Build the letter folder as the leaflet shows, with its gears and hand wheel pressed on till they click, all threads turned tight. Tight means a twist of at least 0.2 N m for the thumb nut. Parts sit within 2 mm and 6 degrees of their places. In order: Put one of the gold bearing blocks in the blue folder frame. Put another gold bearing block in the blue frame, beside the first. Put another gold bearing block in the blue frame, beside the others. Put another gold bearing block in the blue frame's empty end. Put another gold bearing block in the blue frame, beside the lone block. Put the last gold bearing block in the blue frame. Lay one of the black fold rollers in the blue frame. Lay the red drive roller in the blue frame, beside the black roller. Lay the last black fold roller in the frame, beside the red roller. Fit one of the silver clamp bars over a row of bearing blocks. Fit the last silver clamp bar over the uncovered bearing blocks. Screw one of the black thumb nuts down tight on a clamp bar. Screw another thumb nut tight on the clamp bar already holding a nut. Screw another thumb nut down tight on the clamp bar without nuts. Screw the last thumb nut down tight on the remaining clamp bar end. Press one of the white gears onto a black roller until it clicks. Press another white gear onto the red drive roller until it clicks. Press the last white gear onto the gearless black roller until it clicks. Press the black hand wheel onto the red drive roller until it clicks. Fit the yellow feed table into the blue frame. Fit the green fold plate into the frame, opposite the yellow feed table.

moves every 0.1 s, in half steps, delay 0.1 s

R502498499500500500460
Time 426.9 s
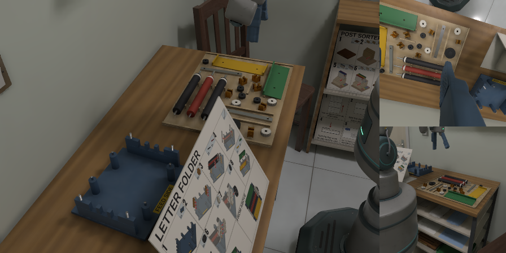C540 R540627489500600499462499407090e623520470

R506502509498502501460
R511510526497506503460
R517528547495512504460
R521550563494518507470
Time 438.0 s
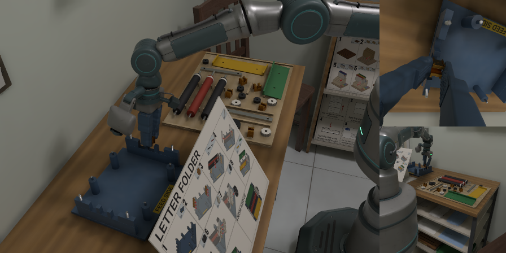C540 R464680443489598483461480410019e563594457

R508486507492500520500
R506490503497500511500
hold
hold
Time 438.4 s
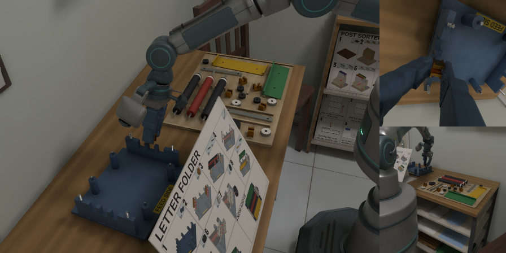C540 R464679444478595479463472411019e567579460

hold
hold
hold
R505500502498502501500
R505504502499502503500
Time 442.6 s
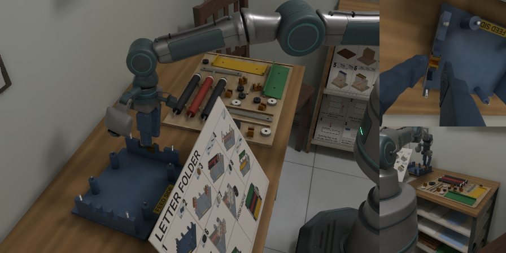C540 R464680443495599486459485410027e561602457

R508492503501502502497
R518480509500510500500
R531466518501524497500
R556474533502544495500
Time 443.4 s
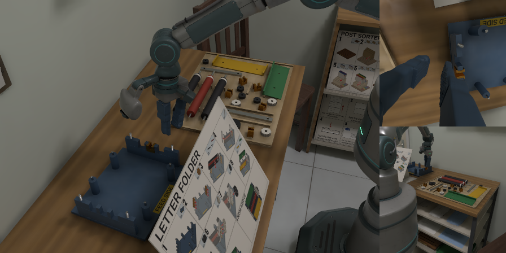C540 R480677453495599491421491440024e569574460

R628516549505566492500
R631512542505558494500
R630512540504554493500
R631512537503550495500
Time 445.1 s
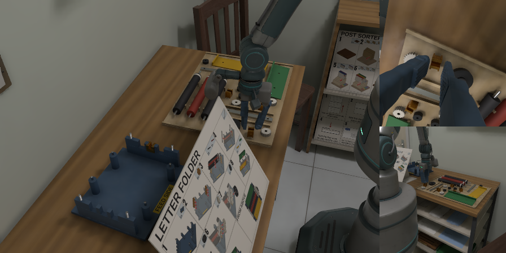C540 R538691471500600500403500523024e587545467

R504534499
R502528500
R502516500
hold
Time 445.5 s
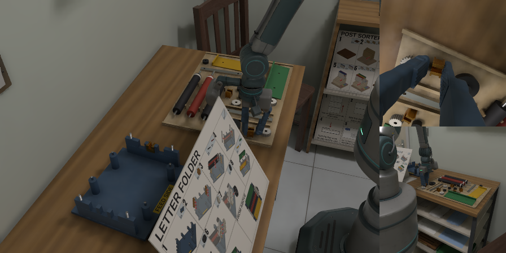C540 R538698471500600500403500523024e584549467

hold
hold
R502498502498500500484
hold
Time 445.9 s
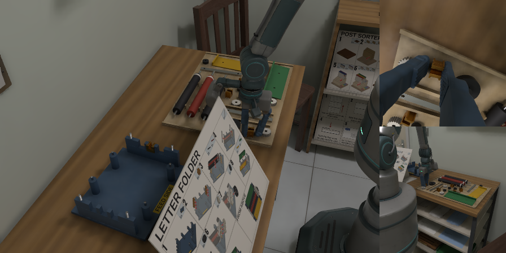C540 R538699471500600500403500523024e583550468

hold
hold
hold
hold
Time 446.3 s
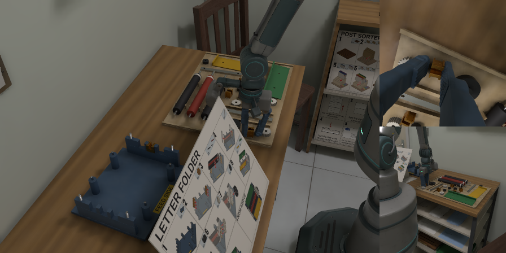C540 R538699471500600500403500523020e583550468

hold
hold
R502486502500498500500
R502466502
R498442498500492502500
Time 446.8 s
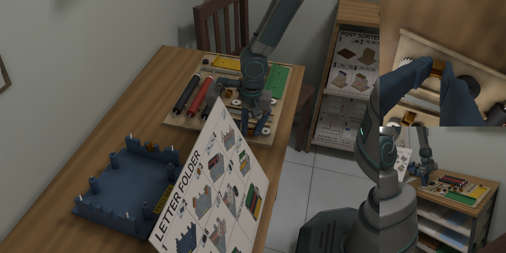C540 R538698471500600500403500522019e583550468

R491424498500482502500
R465426489501470504500
R425442478499462504500
R394462467499458506500
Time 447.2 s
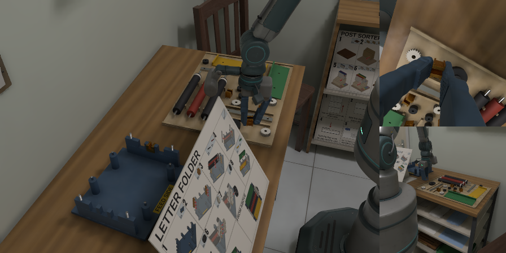C540 R535685470498600500401498511019e590542467

R381476462500458506500
R379480461500456508500
R380478460499456508500
R382476457500452510500
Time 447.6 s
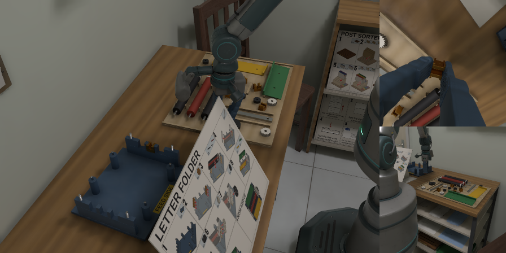C540 R510679462495600499403495477019e582551462

R385476452501448511500
R389474447502440513500
R394470439502430514500
R408480439504426516500
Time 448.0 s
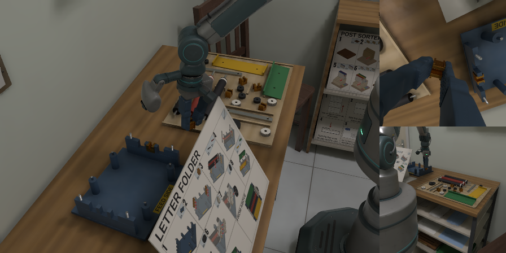C540 R489675453490599497416490447019e576560458

R428502446506430515500
R453524462504444513500
R475534481502462509500
R492528495501480506500
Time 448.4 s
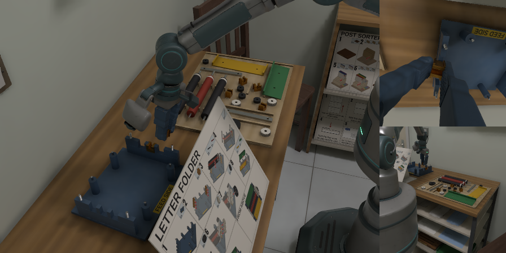C540 R473675442484598494451487414019e570571453

R503514501
hold
R503496501500500500500
hold
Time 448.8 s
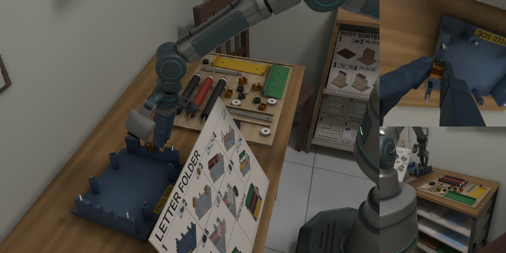C540 R472679441481598493459486410019e569573453

hold
hold
hold
R504502503497500499500
R502508504
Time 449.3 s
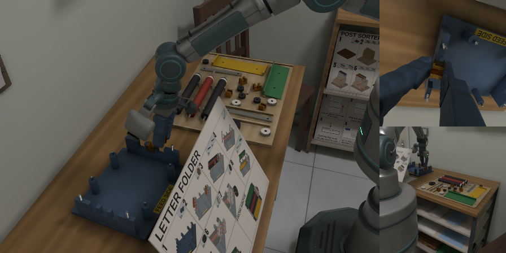C540 R472679441482598493460486410019e569574453

R502508504497500499500
R501504502
R503502501
R503506501
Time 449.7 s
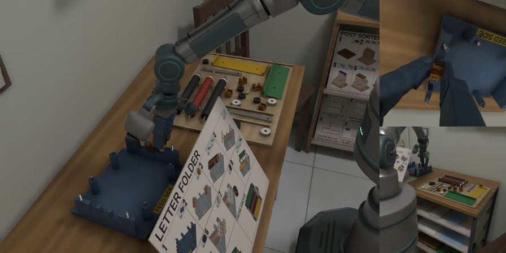C540 R472681442482598492460485410019e568575454

R504504498
R504502498
R504502495
R505502493
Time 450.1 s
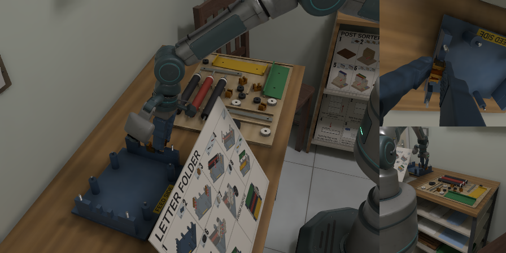C540 R472682441482598492459485410019e568576454

R505502493499500498500
R504502494502500495500
R504502496503502487500
R503506496506502481500
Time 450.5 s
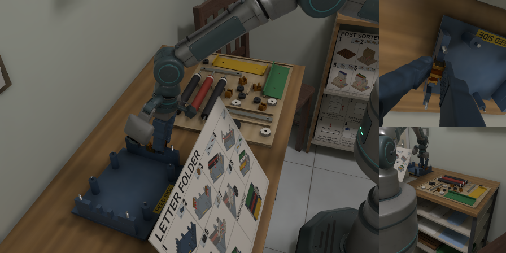C540 R472683441485599493459488410019e567579453

R501510497507502479500
R502512499507500479500
R502508499503500488500
hold
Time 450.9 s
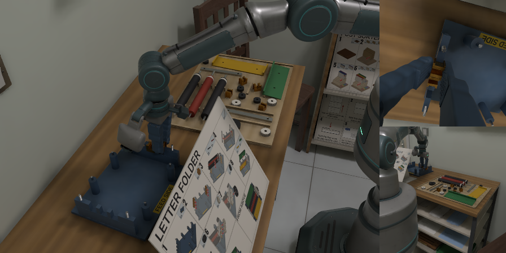C540 R472685441500600499458499409019e563595451

hold
hold
R502502499
R503510501
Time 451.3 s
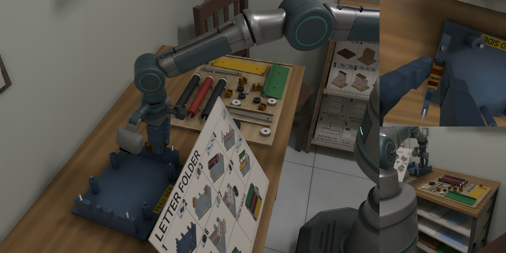C540 R472686441501600499458499409019e563596451

R503516501
R503514501
hold
R503500501
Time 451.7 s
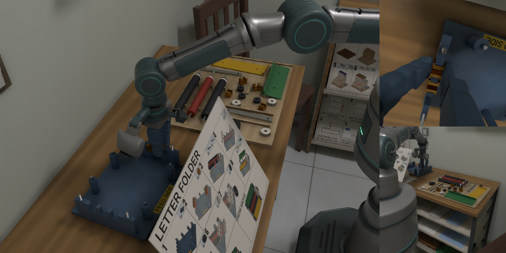C540 R472689441501600498458499409019e562597451

hold
hold
R503500501500500500510
R503500501500500500509
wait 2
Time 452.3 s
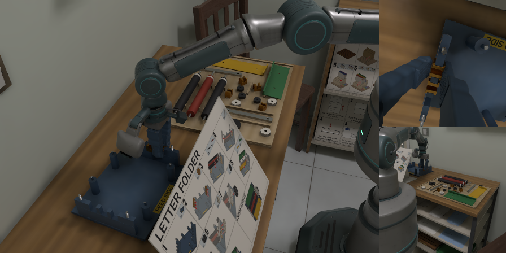C540 R472689441501600499458499409027e562598451

R504492500
R504486500
R502472499
R502452499
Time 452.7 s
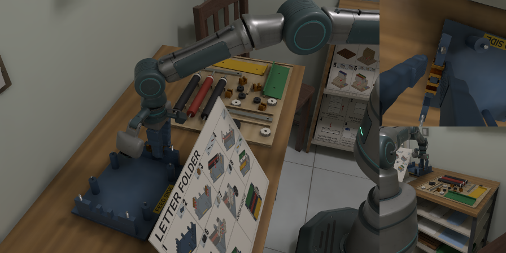C540 R471689441501600499458499409028e562597451

R504450500
R505470502
R505490502
hold
